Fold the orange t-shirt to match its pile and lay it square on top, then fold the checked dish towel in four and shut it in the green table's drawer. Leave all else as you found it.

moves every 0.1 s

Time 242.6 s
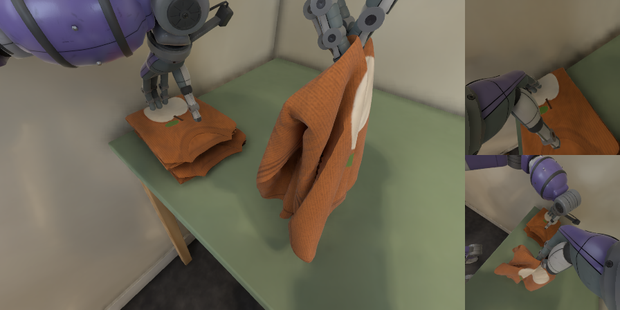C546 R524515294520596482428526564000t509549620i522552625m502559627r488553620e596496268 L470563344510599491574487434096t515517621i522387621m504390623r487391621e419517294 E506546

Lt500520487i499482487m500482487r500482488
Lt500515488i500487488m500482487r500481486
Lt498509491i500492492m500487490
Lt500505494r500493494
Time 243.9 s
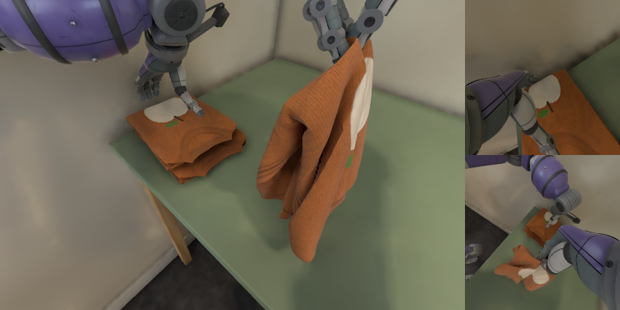C546 R524515294520596483428526564000t509549620i522552625m502559627r488553620e596496268 L468564346510599491575487435096t515537606i521370607m504369608r487369605e418515294 E506546

L496503504
L496503503
L496504503
L497504503
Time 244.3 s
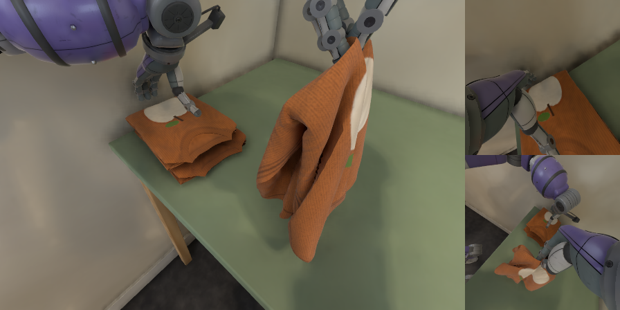C546 R524515294520596483428526564000t509549620i522552625m502559627r488553620e596496268 L467565348510599491574487435096t515537606i521370607m504369608r487369605e418516294 E506546

L498505502
L499505502
L499505501
L499505501
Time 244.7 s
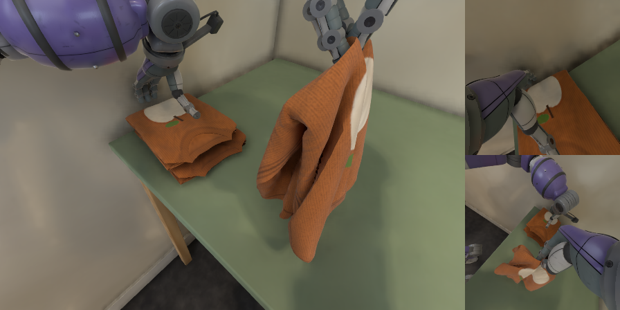C546 R524515294520596483428526564000t509549620i522552625m502559627r488553620e596496268 L466567348510599491574487435096t515537606i521370607m504369608r487369605e417517294 E506546

L499506501
L499506501
L499506500
L500506500
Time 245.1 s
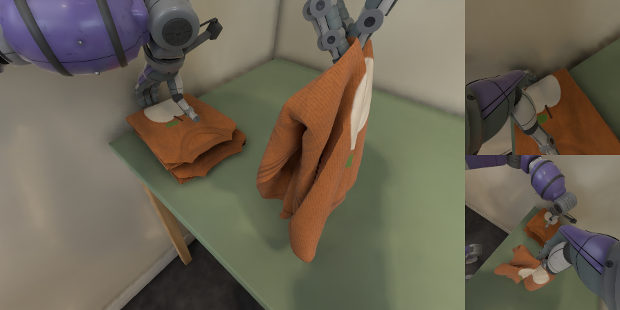C546 R524515294520596483428526564000t509549620i522552625m502559627r488553620e596496268 L466570349510599491574487435096t515537606i521370607m504369608r487369605e417518294 E506546

L500506500
L500506500
L500506500m501501501
L500506500i500501500
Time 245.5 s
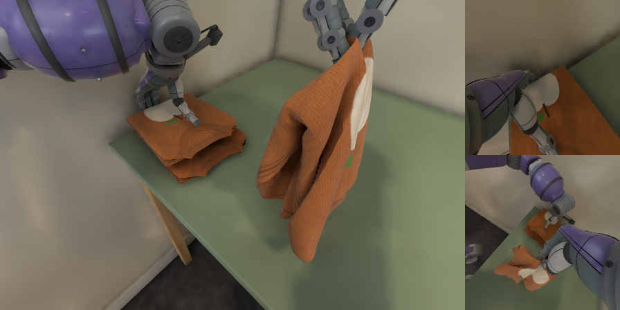C546 R524515294520596483428526564000t509549620i522552625m502559627r488553620e596496268 L466572349510599492575487435096t515537606i521369607m504368607r487368604e417519294 E506546

L501506500m501502501
L500499500500500500500i500501501m500503501r500501500
hold
hold
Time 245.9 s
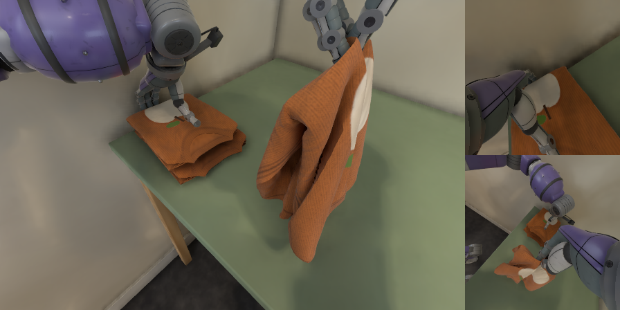C546 R524515294520596482428526564000t509549620i522552625m502559627r488553620e596496268 L466572349509599492575487435096t515537606i521370607m504370608r487369604e417519294 E506546

Lm500500501
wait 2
L501500499
L501501499m500500499
L501502499
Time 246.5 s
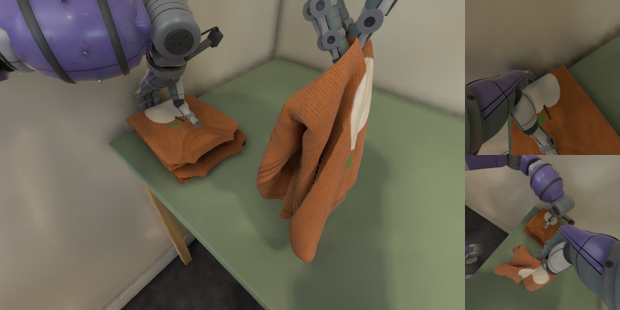C546 R524515294520596483428526564000t509549620i522552625m502559627r488553620e596496268 L466572349510599492575487435096t515537606i521370607m504370608r487369604e417519294 E506546

L502504499
L503504498
L503504497499500499500
L503504497m500501501
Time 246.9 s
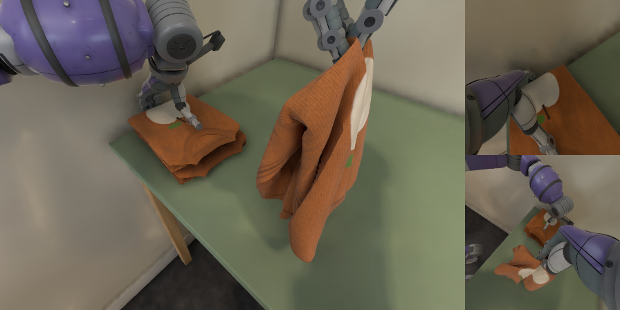C546 R524515294520596482428526564000t509549620i522552625m502559627r488553620e596496268 L467574348510599491575487435096t515537606i521370607m504369607r487369604e417520294 E506546

L504503497498500498500
L505503496
L504502496498500498500
L504502496
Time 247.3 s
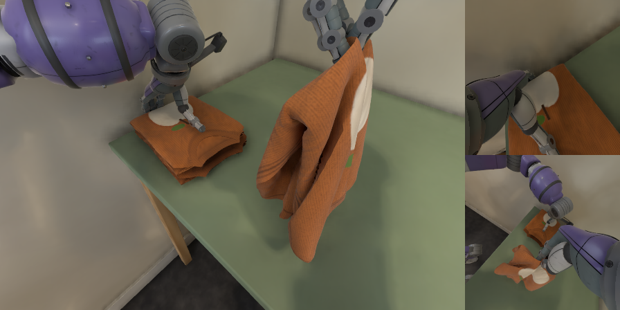C546 R524515294520596482428526564000t509549620i522552625m502559627r488553620e596496268 L468575346512599489574484435096t515537606i521370607m504370608r487369604e417521294 E506546

L504501496498500498500
L504501496
L504501496499500498500
L504501496499500498500
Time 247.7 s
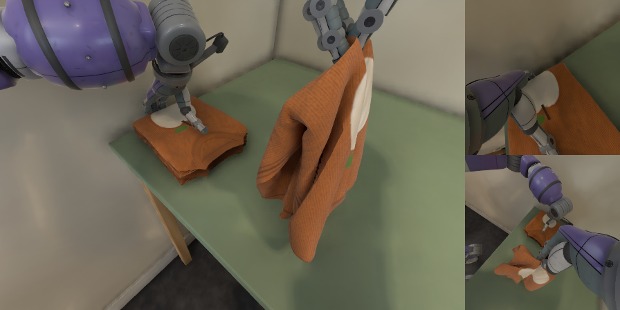C546 R524515294520596482428526564000t509549620i522552625m502559627r488553620e596496268 L470575345515598487574481435096t515537606i521370607m504370608r487369604e418521294 E506546

L504501496
L504501496499500499500
L505501496
L505501496
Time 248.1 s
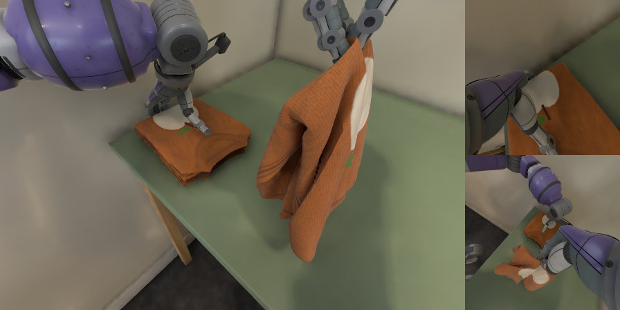C546 R524515294520596483428526564000t509549620i522552625m502559627r488553620e596496268 L472575343516598487574479436096t515537606i521370607m504369608r487369604e418522295 E506546

L505501496i499501501
L505501496
L505501496
L504501495i500502500
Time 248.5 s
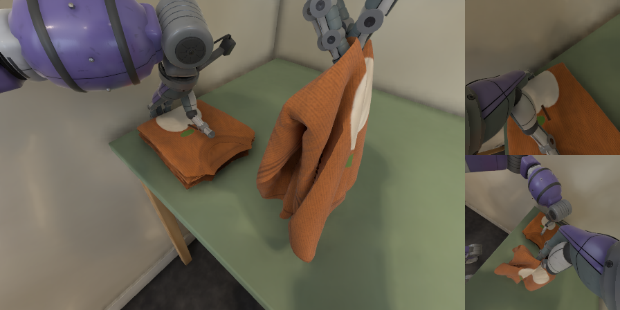C546 R524515294520596483428526564000t509549620i522552625m502559627r488553620e596496268 L474575342516598487574479435096t515537606i521370607m504369607r487369604e419522295 E506546

L504501495m500501501
L504501496
L505500496i500501501m500501501
L504500497
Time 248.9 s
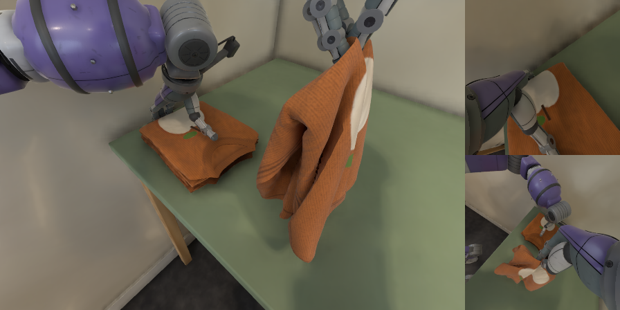C546 R524515294520596482428526564000t509549620i522552625m502559627r488553620e596496268 L475576340516598487574479436096t515537606i521371606m504369608r487369604e419522295 E506546

L503500497m500502501
hold
L501501499
hold
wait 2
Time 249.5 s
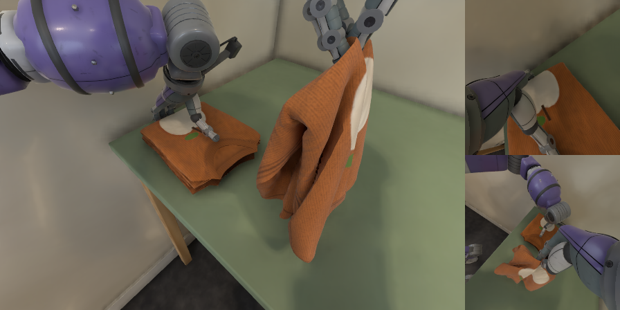C546 R524515294520596483428526564000t509549620i522552625m502559627r488553620e596496268 L476576339516598487574479436096t515537606i521371607m504370608r487369604e420522296 E506546

L500495501t500499501r500501501
L499489501i500500501m500500501r500502502
L498482502500500501500t500497502i500501501m500501500e501488499
L498477502501500502500t500494504i500503502m500502500r500503503e502486499
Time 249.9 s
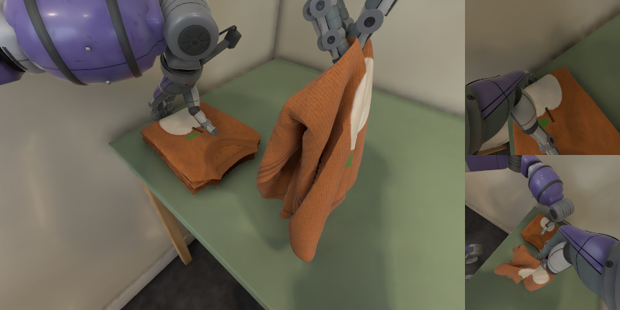C546 R524515294520596482428526564000t509549620i522552625m502559627r488553620e596496268 L476572340515598486574480436096t516535607i521371608m504370609r487371606e420520295 E506546

L499476502t500499501i500502502m500502502r500502502e503485499
L499479501501500501500t500500501i500501501m500500501r500504503e501485498
L498483500501501501500t500493505i500505503m500502502e500486498
R499500500 L497488498502502502500t500498503i500504504m500504504r500504504
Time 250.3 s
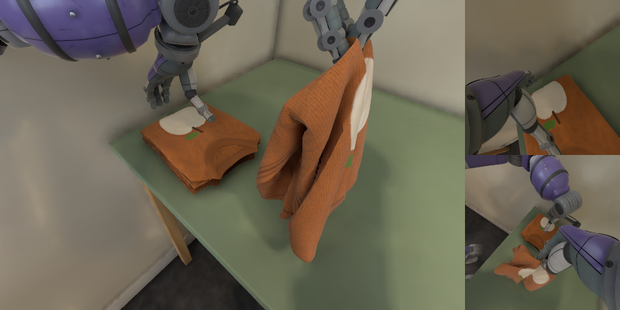C546 R524515294520596482428526564000t509549620i522552625m502559627r488553620e596496268 L475562340513598488573482434096t516530611i521376611m504373611r487375609e420514295 E506546

R499500501 L496491495502505502500t500497503m500505504r500504504
R498501501 L494493492502507502500t500496503i500503503m500505504r500505504
R498501501 L492493491502509501500t500494504i500506504m500505504r500506504
R497501502 L491493490501510501500t500496502i500506504m500507505r500506504
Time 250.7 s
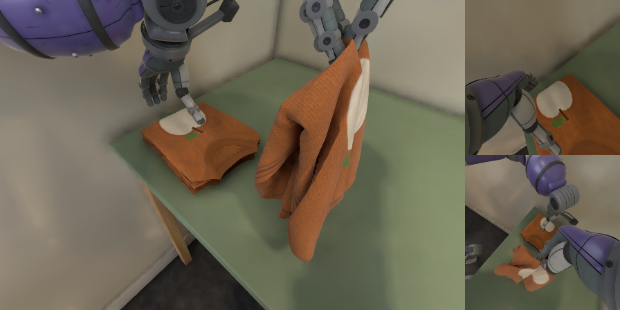C546 R523515294520596483428526564000t509549620i522552625m502559627r488553620e595496268 L472559337510599490566486426096t516525616i521381616m504379616r487382615e417512292 E506546

R497501502 L490494488501512501500t500493504i501505503r500505504
R496501502 L490495487502513501500t499493504i501506504m500506504r500505503
R496502503 L489496486502514501500t500492505i500509506m500504503r500506503
R495502503 L488496486502514502500t500494504i500505504m500506504r500506503
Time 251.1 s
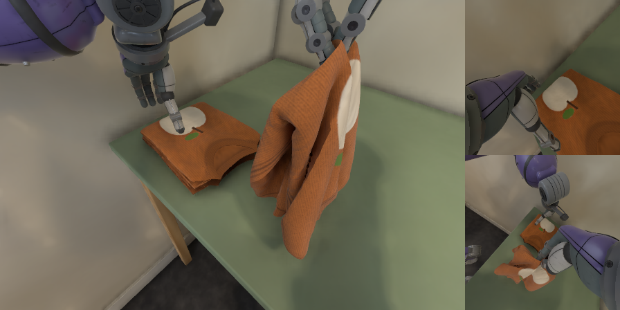C546 R522516296520596482428526564000t509549620i522552625m502559627r488553620e594496269 L468557331506599491552489415096t515516621i521389622m504387621r488389619e409512288 E506546

R496502503 L488496486501514502500t500494503i500506503m500510504r500505503
R495501503 L489496486501514501500t500494502i500507503m500507503r500506502
R495501504 L490496487501513501500t500495502m500509502r500505501e481499484
R494501504 L490496488501513501500t500494502i500506502m500505501r500507500
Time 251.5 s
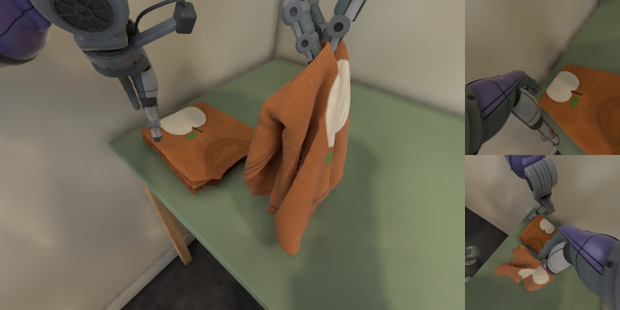C546 R520517297520596482428526564000t509549620i522552625m502559627r488553620e593496270 L463556326502600493534492406096t515510624i521396625m504397625r488396622e400512281 E506546

R494502505 L491496488501513500500t500492501i500507501m500506500
R492501507 L491496487502513500500t500490500i500507500m500507500r500507500
R489501509 L491497487502514500500t500491500i500510500m500510500r500506500
R487501511 L491496486502515500500i500503500m500503500r500507500
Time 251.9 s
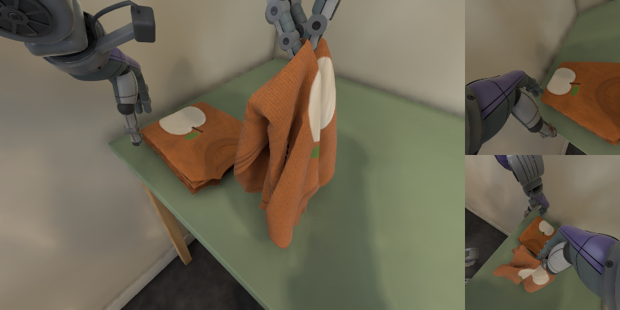C546 R516517300520596482428526564000t509549620i522552625m502559627r488553620e589496273 L460554321501600495515495401076t515498625i521407626m504407625r488405621e393514274 E506546

R485502513 L492496485501515500500t500499500m500501500r500502500
R483502514 L492496485501515500500t500495500i500504500m500505500r500506500
R482502515501500500500 L492497485502515500500t500490500i500510500m500511500r500510500
R481501516e482495508 L492497486502514500500t500489500i500510500m500512500r500512500
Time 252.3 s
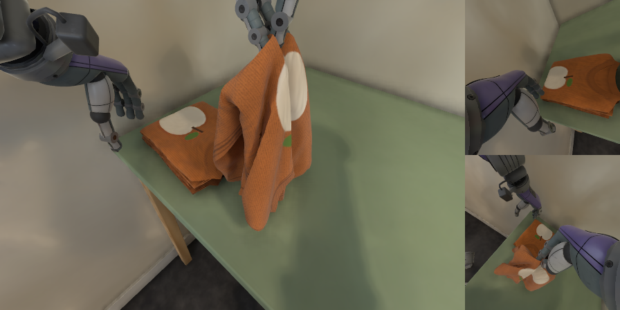C546 R509518306520597483428526564000t509549620i522552625m502559627r488553620e583495277 L456553314500600498494498400061t515491625i521414626m504415625r488414621e386517265 E506546

R480502517 L493498487501513500500t500491500i500510500m500510500r500510500
R480502518 L494498489501511500500t500498500i500505500m500505500r500505500
R480503518 L496499492501508500500t500498500i500505500m500505500r500505500
R481503517 L497498494501506500500t500497500i500504500
